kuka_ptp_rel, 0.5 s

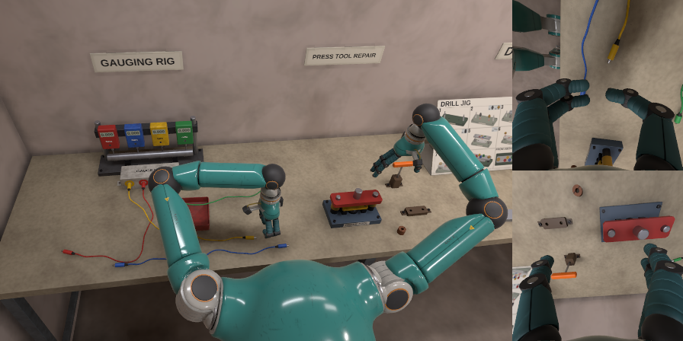R joints 7 119 50 89 116 -106 -65, 445 -425 1065, 9 1 -100, 3 100 2, 126, tips 0 -75 146, 12 74 147, -12 74 147. L joints 129 47 -67 120 109 -95 -68, 361 14 932, 0 0 -100, 99 15 0, 20, tips 0 19 130, 12 -19 131, -12 -18 131. Torso joints 346. Base. Camera -365 215 1923, 70 -15 -70, -16 -99 5

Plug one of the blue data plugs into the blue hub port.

L: PTP_REL {A1 0.24, A2 -8.48, A3 -1.12, A4 -2.06, A5 -2.48, A6 1.31, A7 -0.61}
L: GRIP(20.4)
